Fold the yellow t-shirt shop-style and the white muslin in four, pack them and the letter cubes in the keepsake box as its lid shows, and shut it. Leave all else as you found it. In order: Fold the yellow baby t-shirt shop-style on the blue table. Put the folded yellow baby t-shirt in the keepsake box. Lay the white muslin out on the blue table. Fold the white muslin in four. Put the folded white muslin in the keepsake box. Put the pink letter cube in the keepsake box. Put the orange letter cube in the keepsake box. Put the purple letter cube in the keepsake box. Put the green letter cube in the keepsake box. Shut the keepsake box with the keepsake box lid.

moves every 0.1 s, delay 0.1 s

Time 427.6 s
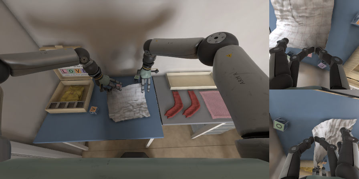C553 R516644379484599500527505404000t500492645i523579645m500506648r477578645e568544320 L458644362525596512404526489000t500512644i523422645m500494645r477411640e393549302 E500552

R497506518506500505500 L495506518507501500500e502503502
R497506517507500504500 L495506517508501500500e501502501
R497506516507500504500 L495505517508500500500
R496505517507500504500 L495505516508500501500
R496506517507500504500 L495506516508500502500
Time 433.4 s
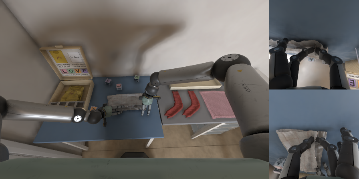C552 R521673346485598508512510401000t500492645i523581644m500506648r477580644e588558317 L461674338519576562402512515000t500512644i523419644m500494645r477411640e380574285 E500552

Rt500489500i500513491m500511499r500516489 Lt500507501i500485490m500489502r500488491
Rt500489501i500509493m500511501r500511491 Li500489491
Rt500495501i500507494m500505501r500505496 Li500493494r500496497
Ri500508493r500503498 Lm500499500
Ri500504496
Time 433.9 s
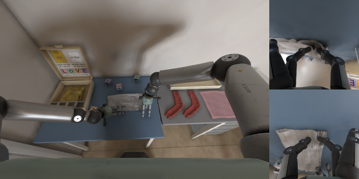C552 R521673346485599508512510401019t500481645i523600632m500517647r477598633e588558317 L460674338519576562402512515018t500518645i523399630m500483647r477397629e380574285 E500552

Rr500504496
Ri500501499
Ri500504496
Ri500504496
hold
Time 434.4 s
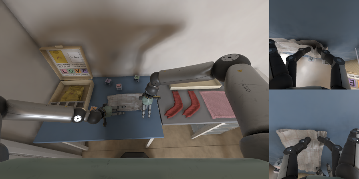C552 R521673346485598508512510401019t500481645i523600632m500517647r477603629e588558317 L461674338519576562402512515018t500519645i523398629m500483647r477397629e380574285 E500552

Ri500502498
R500499500
hold
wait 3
R500501499496500498500 Lt500501500m500498500
R500502499492500496500t500499500m500501500 L501500498t500502500
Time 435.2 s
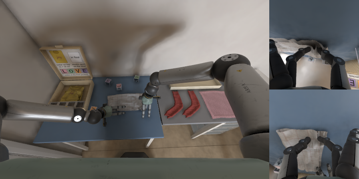C552 R520673346486599506512508401019t500481645i523599632m500517647r477603629e586558317 L460673338519576562402512515018t500519645i523398629m500483647r477397629e380574285 E500552

R500502498491499496500 L500501497t500503500m500497500
R501501496491499496500 L500500496t500502500e498504496
R502501494491500496500t500499500m500501500 L501499495t500503500m500497500e498504496
R502501493493500496500 L501499494t500502500m500498500e499502498
R502500490496500498500t500498500m500502500 L501498492t500504500m500497500
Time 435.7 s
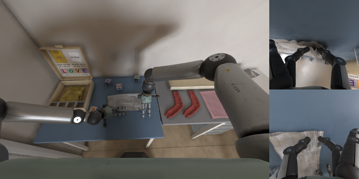C552 R521674344494599490513491401021t500480645i523599632m500519647r477603629e578559319 L461674336519576562402512515025t500522645i523398629m500479647r477397629e380575283 E500552

R502500486t500499500m500501500 L502497490t500502500m500499500
R503500483t500498500m500502500 L503496488t500504500m500496500
R503500483t500499500m500501500 L503495487t500502500m500498500
R502499484t500497500m500503500 L503494486t500505500m500495500e496505492
R502498485t500499500m500501500 L503494485t500502500m500499500e494506489
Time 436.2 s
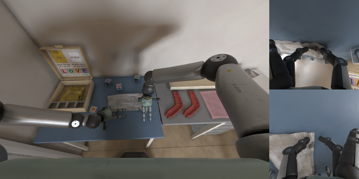C552 R522674336494599489512489401025t500478645i523599632m500521647r477603629e581559318 L462672331519576562402512515033t500526645i523398629m500476647r477397629e378576281 E500552

R502498487t500497500m500502500 L502493486499500500500t500504500m500496500e494503490
R502497490t500499500m500500499 L501491489498500500500t500501500m500499500e495498494
R502496492t500497500m500503500 L501491491495500499500t500504500m500496500e496491499
R502494494t500499500m500501500 L501490494492500499500t500501500m500499500
R502492495t500497500m500503500 L501489494490500499500t500503500m500497500
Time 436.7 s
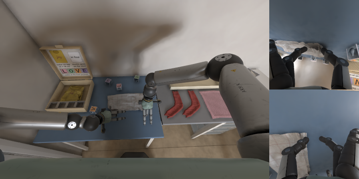C552 R523672331494599489513489401030t500475645i523599632m500523647r477603629e584558318 L462667325520580556402514515041t500530645i523398629m500472647r477397629e375574278 E500552

R502490495t500499500m500501500 L500488495490500499500t500501500m500499500
R501487495t500497500m500503500 L499488495490500499500t500503500m500497500
R501484496t500499500m500501500 L498487496489499499500t500502500m500499500
R502482496t500497500m500503500e502487501 L498486497489499499500t500503500m500497500
R502481497t500499500m500501500 L499486497489500499500t500501500m500499500
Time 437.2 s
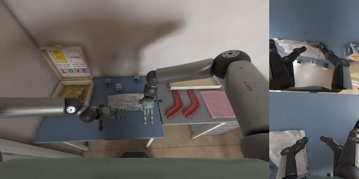C552 R523665329494599489512490401035t500473645i523599632m500525647r477603629e586553317 L462661323522589540402519511045t500532645i523398629m500469647r477397629e375566281 E500552

R501480497t500497500m500503500 L499486498489500500500t500502500m500498500
R501480498m500502500 L499486499490500500500t500502500m500498500
R502486499 L499490499494500500500
hold
hold
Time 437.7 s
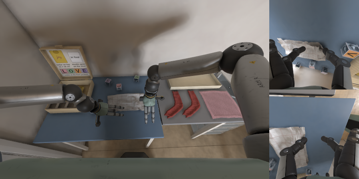C552 R523658329494599489513490401040t500470646i523599632m500528647r477603629e588548317 L461656322523593528403521508049t500534645i523398629m500467647r477397629e376561284 E500552

hold
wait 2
L501499500
hold
hold
L501500499
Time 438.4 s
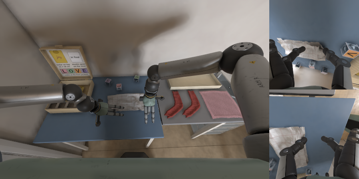C552 R523658329494599489513489401040t500470646i523599632m500528647r477603629e588549317 L461656322523593528403521508050t500534645i523398629m500467647r477397629e377561284 E500552

hold
L501499500499500500500t500502500m500498500
L499499507496498504500t500504500m500497500
L497499514493496508500t500502500m500499500
L497499518491496509500t500504500m500496500
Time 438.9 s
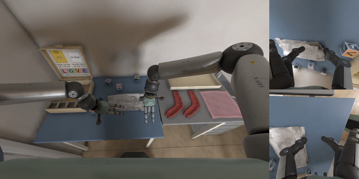C552 R523658329494599489513489401040t500470646i523599632m500528647r477603629e588549317 L460656326517596523401516504054t500536645i523398629m500465647r477397629e381560290 E500552

L497499518490495509500t500502500m500498500
L498500517490495510500t500505500m500495500
L498500516491496510500t500502500m500499500e531492527
L497501515493498506500t500504500m500496500e523494518
L497502515495499503500t500502500m500499500
